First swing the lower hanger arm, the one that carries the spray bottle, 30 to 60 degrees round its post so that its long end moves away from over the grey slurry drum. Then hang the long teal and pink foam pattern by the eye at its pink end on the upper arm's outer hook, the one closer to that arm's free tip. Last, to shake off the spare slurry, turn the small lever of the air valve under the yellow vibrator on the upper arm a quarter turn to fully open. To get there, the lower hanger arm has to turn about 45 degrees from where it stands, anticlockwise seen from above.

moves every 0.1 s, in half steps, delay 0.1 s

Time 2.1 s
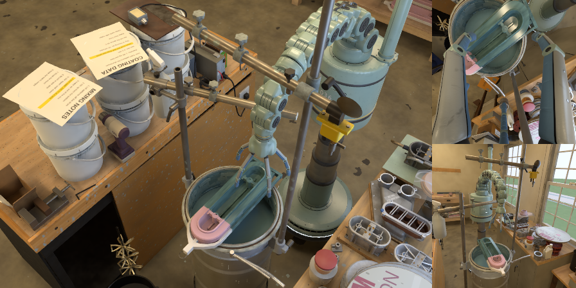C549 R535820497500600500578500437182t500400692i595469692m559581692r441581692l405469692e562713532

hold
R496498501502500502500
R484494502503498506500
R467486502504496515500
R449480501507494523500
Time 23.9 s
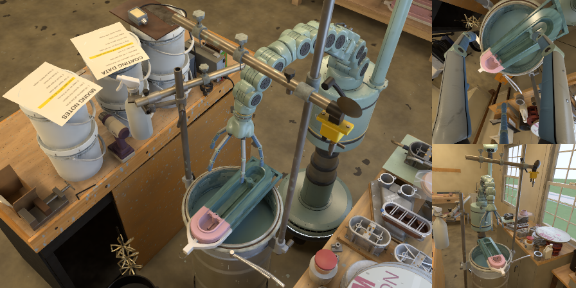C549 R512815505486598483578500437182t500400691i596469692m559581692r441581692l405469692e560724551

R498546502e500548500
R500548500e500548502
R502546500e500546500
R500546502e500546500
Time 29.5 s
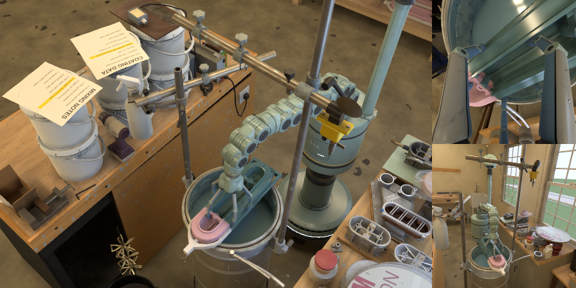C549 R507873494492599491578501438137t500427697i584473692m545561694r456561694l416473691e551791536

R500488500
R500474500498502500500
R500462502495502503500
R500448502491506509500
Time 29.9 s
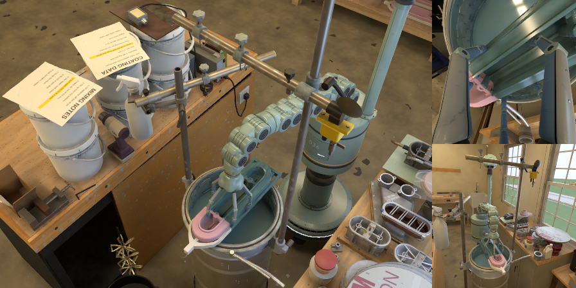C549 R507869494492599490578500437134t500429697i584473692m544560694r456560694l416473691e552788537

R503438505488510512500
R505438505484512516500e547410537
R506442503481514520500e554418544
R510442501479516521500t500512501m495493501
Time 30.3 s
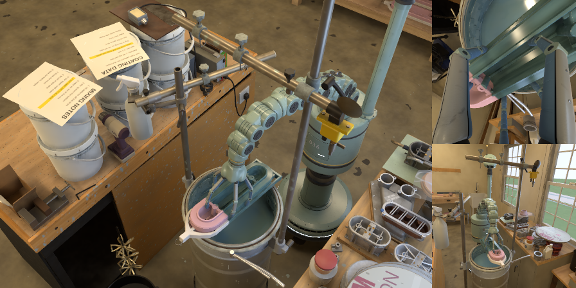C549 R507857494481596481573501431132t500430697i584473692m543559694r457559694l416473691e561769545

R505438505479516523500t500513501m494492501
R506440503479516521500t500514501m494491501
R506450503481514518500t500514501m494491501r503494501
R502464502486510514500m495491501r503494501
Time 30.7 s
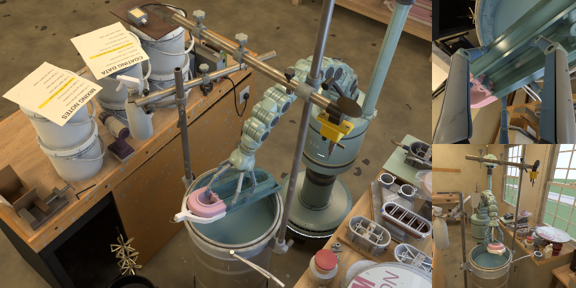C549 R507844494463588469564500423129t500432698i584473692m542558694r457559694l416473691e570756555

R502476502491506509500m495491501r503494501
R500486502
R500494500498502502500
hold
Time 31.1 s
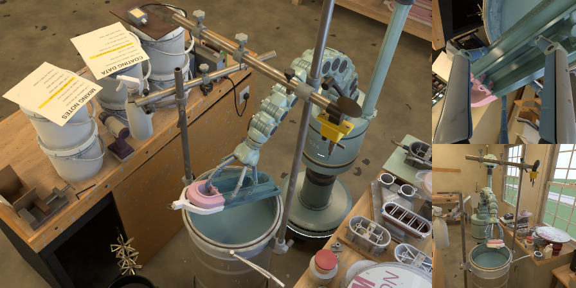C549 R507840494457583466561499421127t500434698i584473692m542557695r458558695l416473691e573754557

R500500500
hold
hold
R501496504500502502500t500513501r504494501
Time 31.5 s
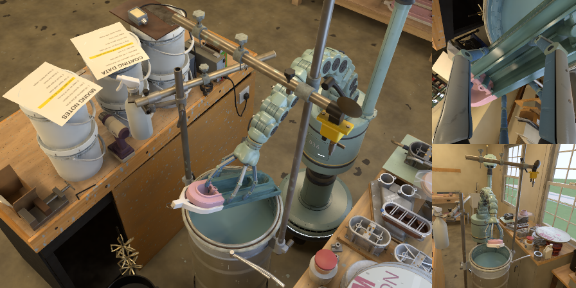C549 R507840494456583466561499420125t500434698i584473692m541557695r458557695l416473691e573754557

R503492508497504504500t500514501r505492501
R504486513495506507500m495492501r506491501
R504480517495508509500t500514500m494491501l499499500e517486521
R503470519492510511500m494491501r504493501l499499500e525482526
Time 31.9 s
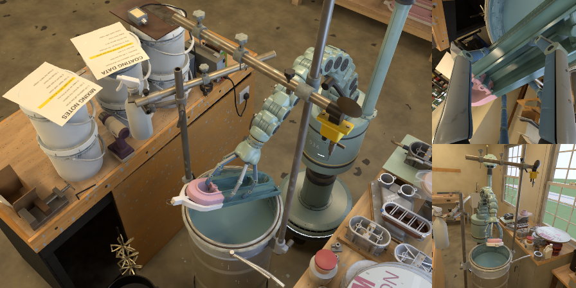C549 R507837496451580466557500418122t500435699i584473692m540555695r460555696l416473692e577751559

R503462519490512513500m495492500r503494500l499499500e533478523
R501458524492516515500e538478517
R499448520492516517500e540478516
R499442520491518519500e541480512
